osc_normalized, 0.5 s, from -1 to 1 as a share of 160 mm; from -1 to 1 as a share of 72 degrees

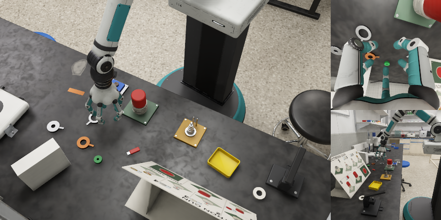R 643 -45 107, 19 6 -98, 52 84 15, 69, tips 0 -43 147, 40 -13 146, 25 34 147, -25 34 147, -40 -13 146. Base. Camera 1033 536 1153, -43 -33 -84, -60 80 -1

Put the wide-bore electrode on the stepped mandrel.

[0.011, -0.393, -0.240, -0.052, 0.132, 0.090, 0.13, 0.000, 0.000, 0.000, 0.000, 0.000, 0.000, 0.000, 0.000, 0.000, 0.000, 0.000, 0.000, 0.000, 0.000, 0.000, 0.000, 0.000, 0.000]
